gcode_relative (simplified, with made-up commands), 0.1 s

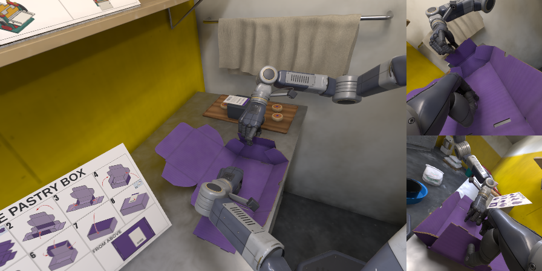R 492 -100 115, 1 20 -98, 3 98 20, 31, tips 16 15 107, 16 78 108, 6 44 74, -10 40 66, -21 39 59. L 499 33 13, 3 -34 -94, -8 94 -34, 0, tips 21 -44 80, 17 -51 125, 6 -43 75, -10 -40 66, -23 -38 60. Base. Camera 295 493 640, 45 -65 -61, -87 -49 -12

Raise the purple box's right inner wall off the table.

T1 G91 G1 X0.9 Y-22.3 Z-4.6 A0.3 B0.0 C0.0 S30.4
T2 G91 G1 X-0.1 Y-0.4 Z0.1
